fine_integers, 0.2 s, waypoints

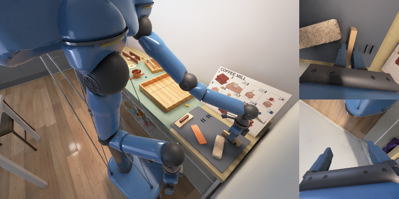R 269 -283 101, 0 0 -100, 0 100 0, 94. L 626 6 39, 0 0 -100, 71 70 0, 17. Base. Camera 241 -495 753, -14 73 -67, 99 15 -4
26862,-28268,10056,-4,-31414,-2,9400,62554,603,3861,-12157,-28960,-35,1725,0,0,0

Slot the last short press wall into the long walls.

26872,-28273,10052,-4,-31416,-1,9400,62554,602,3863,-12160,-28964,-35,4,8,-11,-2
